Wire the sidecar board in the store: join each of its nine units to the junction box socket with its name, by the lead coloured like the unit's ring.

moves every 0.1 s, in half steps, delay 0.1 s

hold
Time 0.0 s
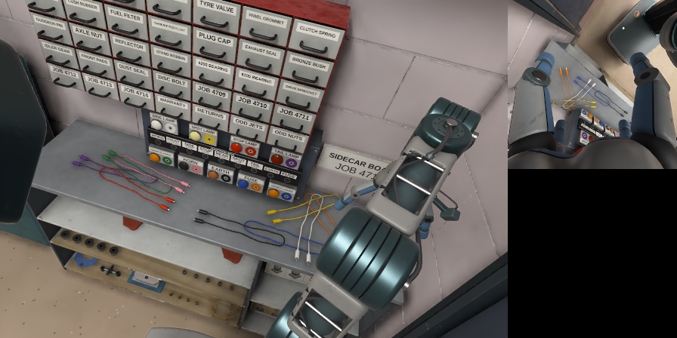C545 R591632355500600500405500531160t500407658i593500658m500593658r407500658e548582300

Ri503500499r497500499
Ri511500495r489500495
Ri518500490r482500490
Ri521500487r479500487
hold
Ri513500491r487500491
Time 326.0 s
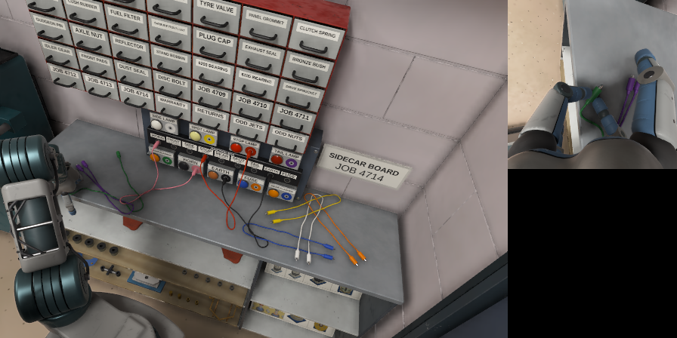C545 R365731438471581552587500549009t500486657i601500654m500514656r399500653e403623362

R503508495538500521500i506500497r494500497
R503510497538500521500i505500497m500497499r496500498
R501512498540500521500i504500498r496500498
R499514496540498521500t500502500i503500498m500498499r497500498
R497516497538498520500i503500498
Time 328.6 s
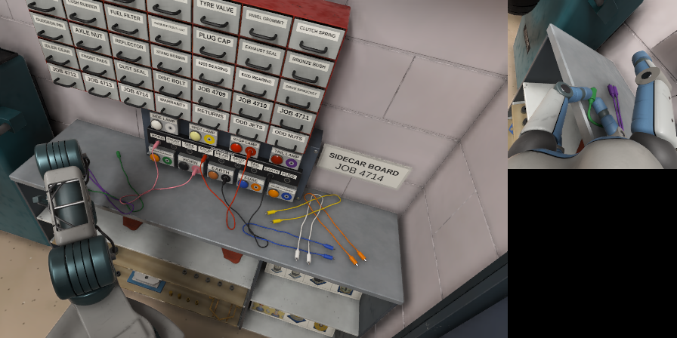C545 R366733437453524585588500548007t500487656i588500659m500512656r395500652e404649390

Ri479500504
Ri479500503
Ri479500502
Ri479500501
hold
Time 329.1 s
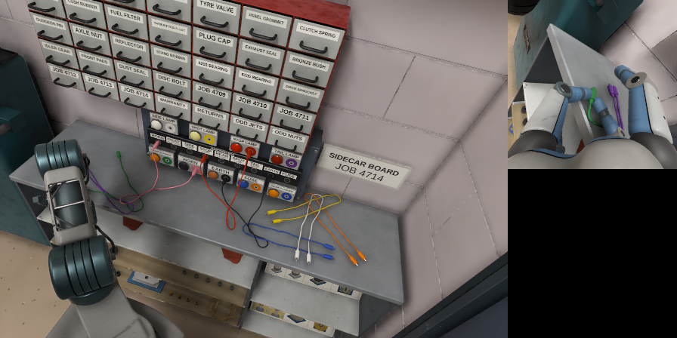C545 R366733437453524585588500548007t500487656i562500665m500512656r395500652e404649390

hold
R497496497
R496484493
R495468489
R495458487498498499500
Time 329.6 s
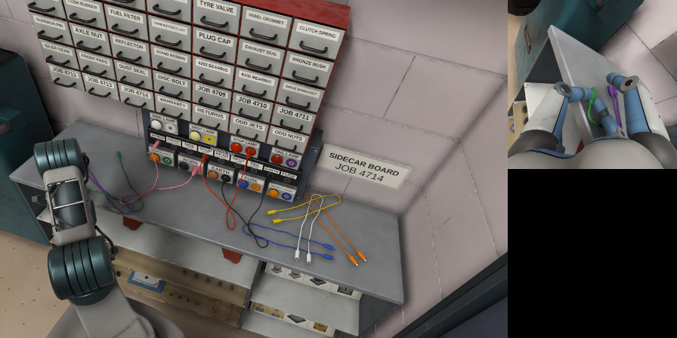C545 R366732436453524585588499548007t500487656i547500665m500512656r395500652e404647389

R494450483495498497500
R493442479493498498500
R491438480493498498500
R493438489495498495500
R501438498495498495500
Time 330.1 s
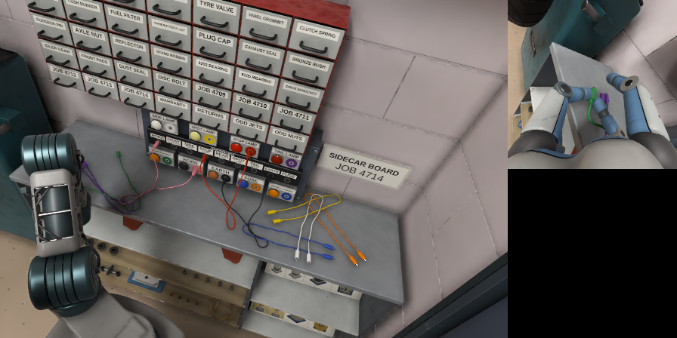C545 R363717431452530583586500550007t500487656i547500665m500512656r395500652e408628367

R512438505493500496500
R528432520490500494500
R542428535488500495500
R565450548490500494500
R576478551492498494500
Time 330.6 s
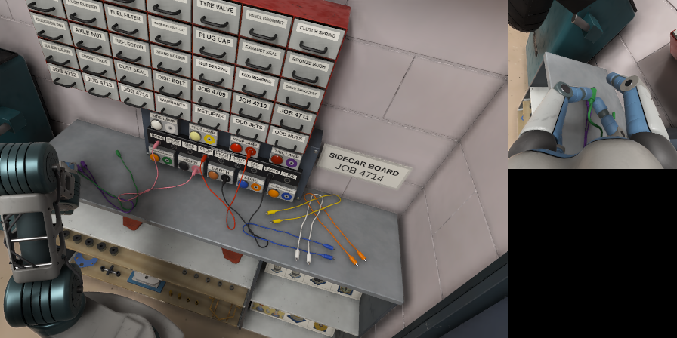C545 R368701435453537580586500551006t500487656i547500665m500512656r395500652e414615350

R571492546493496496500
R559494537
R539496525498498499500
R524500515498500499500
R512500507
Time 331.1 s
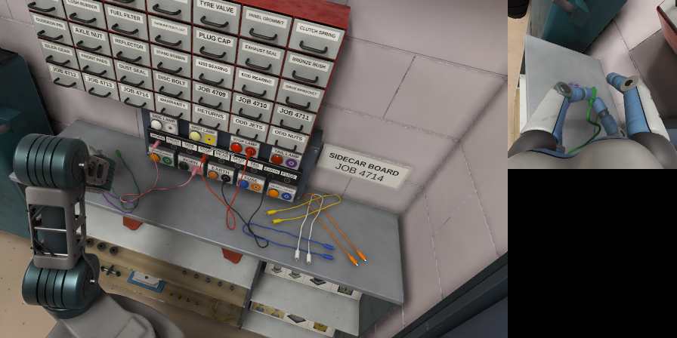C545 R385697446453543577585499553006t500487656i547500665m500512656r395500652e425613355

hold
hold
hold
Ri492500498r505500502
Ri480500496r503500501
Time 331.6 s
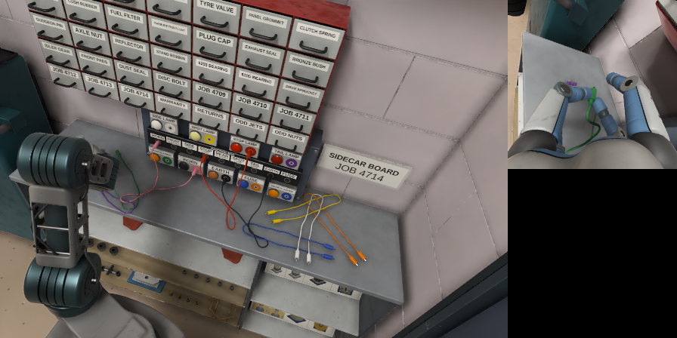C545 R386697446453544577585499553006t500487656i547500665m500512656r395500652e426613355

Ri480500496r520500509
Ri482500495r520500508
Ri488500496r520500508
Ri492500496r521500506
Rr521500504
